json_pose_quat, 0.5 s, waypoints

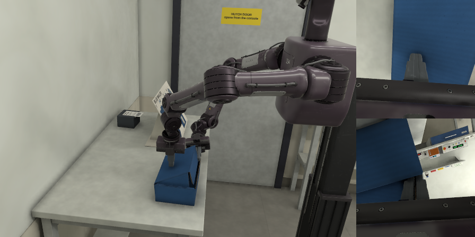R 430 -94 93, -3 97 -25, -98 2 20, 2. L 533 19 123, -1 -20 -98, -100 2 0, 0. Base. Camera 412 1073 742, 9 -93 -37, -99 -11 3
{"right": {"position": [0.430, -0.094, 0.093], "rotation": [0.376, -0.507, 0.609, 0.481], "gripper": 0.002}, "left": {"position": [0.533, 0.019, 0.123], "rotation": [0.074, 0.698, -0.709, 0.070], "gripper": 0.000}, "base": [0.000, 0.000, 0.000]}

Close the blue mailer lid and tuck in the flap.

{"right": {"position": [0.429, -0.094, 0.094], "rotation": [0.378, -0.512, 0.604, 0.480], "gripper": 0.009}, "left": {"position": [0.534, 0.020, 0.120], "rotation": [0.072, 0.697, -0.710, 0.070]}}
